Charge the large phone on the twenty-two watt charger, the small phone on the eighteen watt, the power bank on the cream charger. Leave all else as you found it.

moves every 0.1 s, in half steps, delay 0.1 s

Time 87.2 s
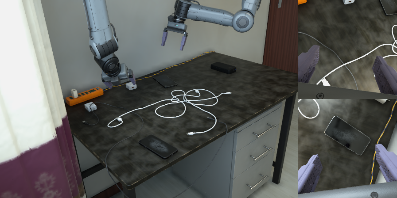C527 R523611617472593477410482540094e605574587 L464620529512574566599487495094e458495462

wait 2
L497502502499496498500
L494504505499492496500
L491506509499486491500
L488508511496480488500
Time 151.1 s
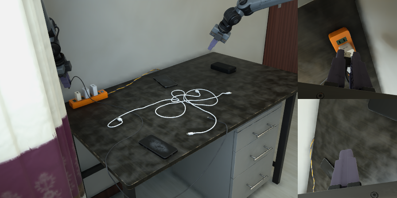C527 R576619630458583536584551480000e667538567 L398626550508595532488469594014e410511474

R504486478540442466500 L501488504487462451500
R503482480541444468500 L501496509488462452500
R503484480541446468500 L504508509489466454500
R503488483535454473500 L513528511493480470500
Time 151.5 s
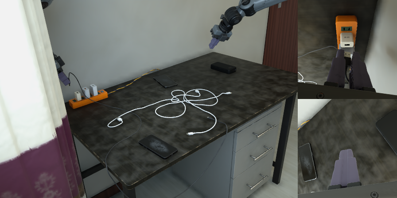C527 R577615625461580546590522538000e672532565 L398624551538588530449493586014e412523485

R501490487526464479500 L515544511496492491500
R503494493517476486500 L510536507
R499496496508488494500 L505520504
R496498498503496498500
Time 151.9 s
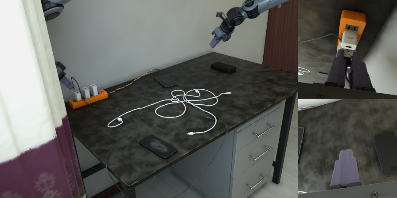C527 R577613623461577551580502559000e674531565 L400631553544585530443501582014e414528490

L499502498
hold
hold
L505508504500500510500
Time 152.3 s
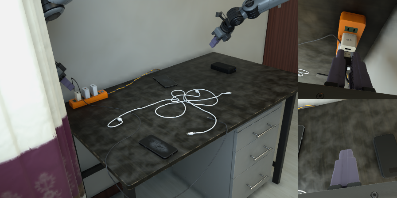C527 R577613623461577551579500561000e674531565 L400632553543585530443500582014e414529491

L511514509498500518500
L514514509498500521500
L510512510498500521500
R500500500 L506508508499500516500
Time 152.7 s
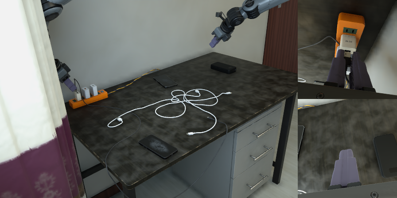C527 R577613623461577551579500561000e674531565 L403635555532590529444494582014e414528484

L504504505499500508500
L501506502
L500508500
L503504498
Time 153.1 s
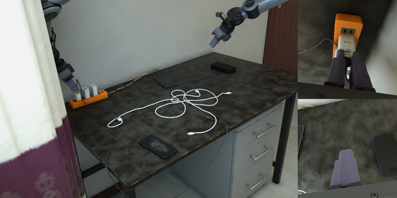C527 R577613623461577551579500561000e674531565 L403636556527592528444492582014e414528484

L505504496
L506506498497500500500
L506504501494500495500
L506506501495500489500
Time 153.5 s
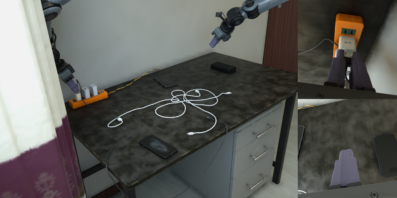C527 R577613623461577551579500561000e674531565 L404636556527592527444493582014e414528485

L502506503498500484500
L500504500503500483500
L500504500506500484500
L499504498507500485500
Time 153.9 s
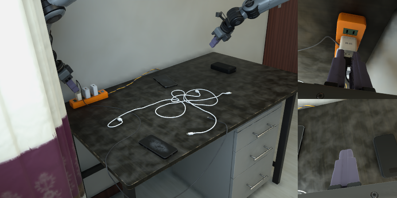C527 R577613623461577551579500561000e674531565 L404637556536589526443499582014e415531490

L497506500506500488500
L497508500
L497508500
hold
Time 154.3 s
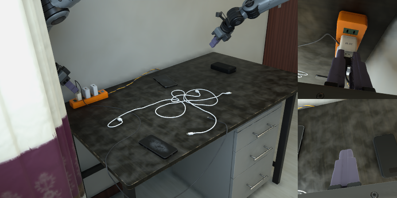C527 R577613623461577551579500561000e674531565 L403637556544584530443500583014e417533495

hold
L502512499498500501500
L502520496496500501500
L504524495
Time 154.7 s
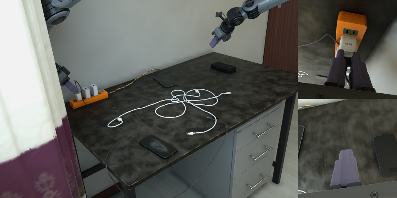C527 R577613623461577551579500561000e674531565 L403638556545584530443501582014e417534497

L505528494495502504500
L507532493
L507534493
hold
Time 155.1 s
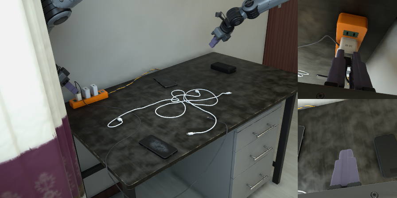C527 R576613623461577551579500561000e674531565 L403639556546584529444502583014e418534499

L507526493495500504500
hold
hold
L505518494496500505500
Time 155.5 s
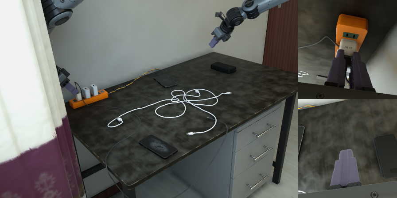C527 R576613623461577551579500561000e674531565 L403639556547584529444502583014e418535500

L503510498499500506500
L502504499501500504500
L500498500501500504500
hold
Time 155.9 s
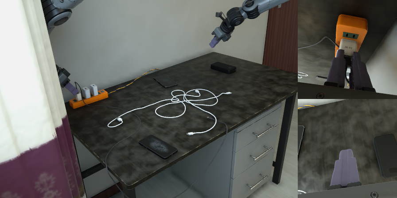C527 R577613623461577551579500561000e674531565 L403639556545584530444501583014e417534497

L498498501
hold
hold
hold
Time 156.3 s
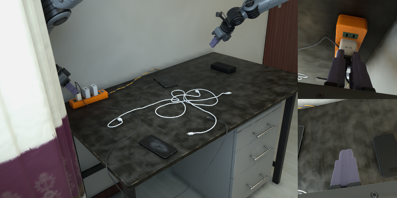C527 R577613623461577551579500561000e674531565 L403639556544585529444500583014e417534496

L500498500502498499521
hold
hold
hold
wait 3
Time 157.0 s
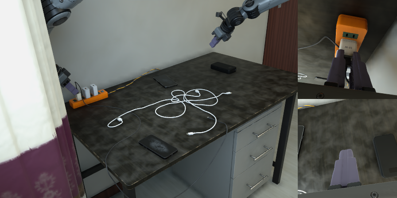C527 R577613623461577551579500561000e674531565 L403639556544585530443500582014e417534496

hold
hold
hold
hold
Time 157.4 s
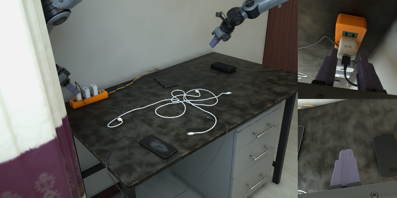C527 R577613623461577551579500561000e674531565 L403639556544585530443500582035e417534496

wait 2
L494478495
L489452488
L503434473
L526426461
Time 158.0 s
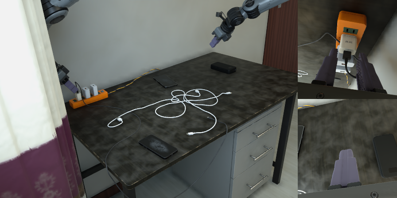C527 R577613623461577551579500561000e674531565 L402634555544585530443500582035e415531492

L552430453
L571440451500502500500
L591448462505510504500
L604454477511520509500
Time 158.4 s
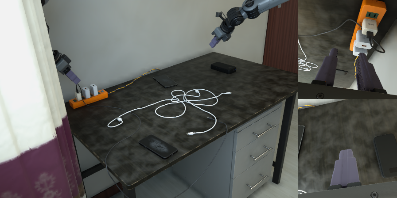C527 R577613623461577551579500561000e674531565 L414618544543585530444499583035e409506470

L607468502517534517500
L603484530524550527500
L595494550529558533500
L588500557530560535500
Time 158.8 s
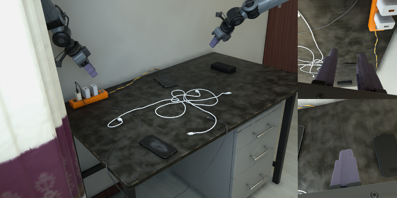C527 R577613623461577551579500561000e674531565 L437612547537588530474479594035e409501470

L583504561528562536500e514586509
L583504564528562536500
L584502565530560535500
L586502561528560536500
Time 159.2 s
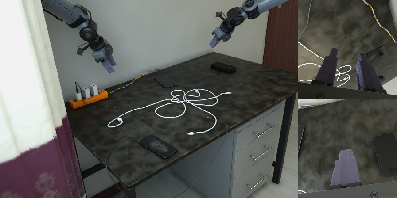C527 R577613623461577551579500561000e674531565 L456612560528589535527458587035e413521473

L583502561528560536500
L583502564530560535500
L584502562530560535500
L584500562528560536500
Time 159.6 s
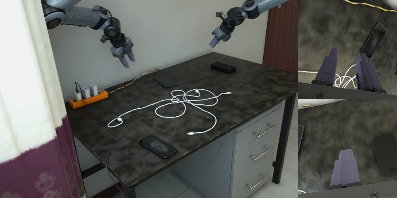C527 R577613623461577551579500561000e674531565 L474613574521587544572456553035e420538482

L584500562528562536500
L586500564528562536500
L587500563530560535500
L586500561530560535500
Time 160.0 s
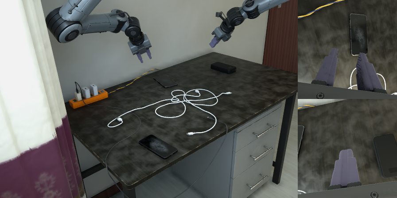C527 R577613623461577551579500561000e674531565 L491613587520583551595471511035e427548491

L575500552528554532500
L558500542520542525500
L536500526513526515500
L521498515509514509500
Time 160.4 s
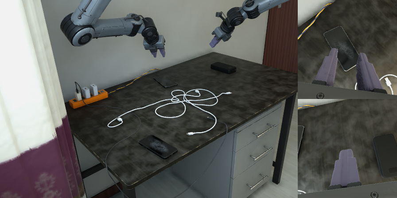C527 R577613623461577551579500561000e674531565 L509613599523577559594497467035e435554504

L510500503
L501500502500502500500
hold
hold
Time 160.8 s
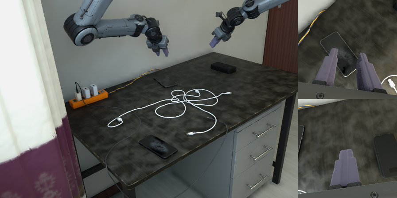C527 R577613623461577551579500561000e674531565 L510613600524577560593500462035e435554505

L500500500
L509504499500502500500
L536518492499512498500
L576538480498526497500
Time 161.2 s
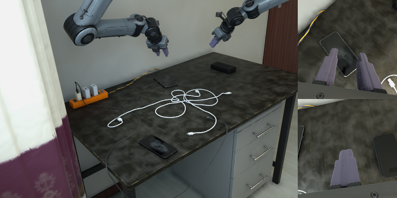C527 R577613623461577551579500561000e674531565 L512614600525577559592500461035e436555506

L622556464496540495500e541522537
L656568447497552492500e555524552
L673570429500562493500e568526557
L676566413503568493500e576524558
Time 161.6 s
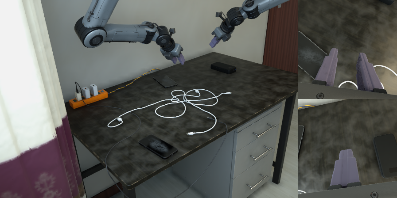C527 R577613623461577551579500561000e674531565 L541627591546576545574495433035e448561516

L664560402505568494500e576516558
L639552402508566494500e573510553
L607542413508558494500e564504545
L574530432506544495500e552500534
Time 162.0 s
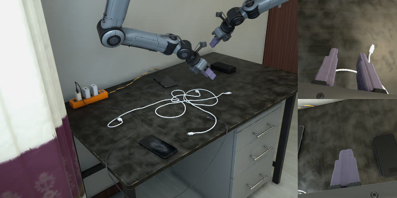C527 R577613623461577551579500561000e674531565 L574639571566572520532497405035e465563528

L542518455506528498500e532498521
L518508480502514499500
L504502495500504500500
L500500500
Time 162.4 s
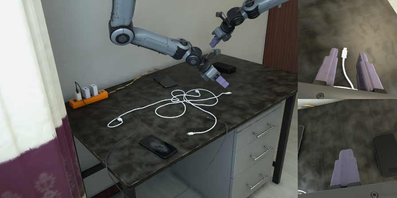C527 R577613623461577551579500561000e674531565 L582643563570571510514500401035e469563531

hold
hold
L507508503
L519522506
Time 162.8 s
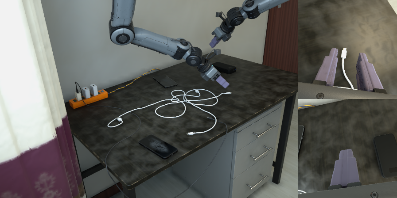C527 R577613623461577551579500561000e674531565 L583643563570571510514500401035e470563531

L530532508
L532536507500498500500
L521534505
L510528503
